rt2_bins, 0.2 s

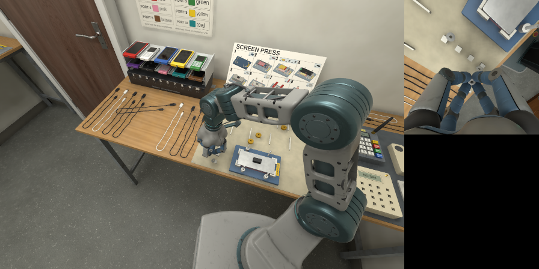R 404 190 66, 0 1 -100, -94 33 0, 10, tips 0 -14 157, 15 0 157, 0 15 157, -14 0 157. Base. Camera 13 173 691, 59 8 -80, 13 -99 0

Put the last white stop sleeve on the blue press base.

0 133 95 141 128 129 76 255 128 128 128 128 128 128 128 128 128 128 128 128 128 128 128
